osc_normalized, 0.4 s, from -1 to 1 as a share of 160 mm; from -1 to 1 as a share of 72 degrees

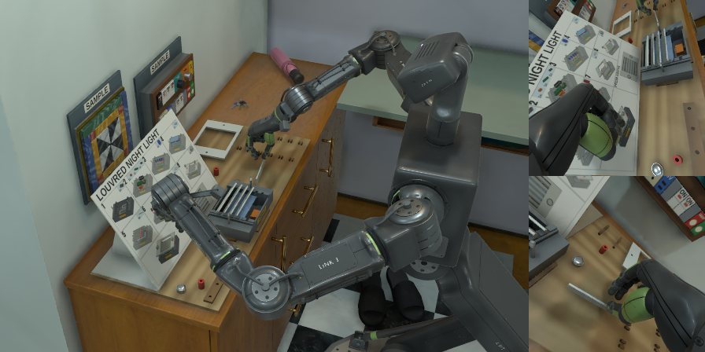R 511 -280 66, 0 0 -100, 100 7 0, 7, tips 15 36 124, 24 58 126, 6 58 125, -10 40 66, -21 39 60. L 572 175 144, 0 0 -100, -46 89 0, 0, tips 21 -44 80, 18 -46 124, 6 -44 74, -10 -40 66, -23 -39 60. Base. Camera 60 1225 1181, 22 -76 -61, -96 -29 2

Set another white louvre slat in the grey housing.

[-0.030, 0.062, 0.001, 0.000, 0.000, 0.000, 0.84, 0.000, 0.000, 0.000, 0.000, 0.000, 0.000, 0.000, 0.000, 0.000, 0.000, 0.000, 0.000, 0.000, 0.000, 0.000, 0.000, 0.000, 0.000, 0.000, 0.000, 0.000, 1.00, 0.000, 0.000, 0.000, 0.000, 0.000, 0.000, 0.000, 0.000, 0.000, 0.000, 0.000, 0.000, 0.000, 0.000, 0.000, 0.000, 0.000, 0.000]
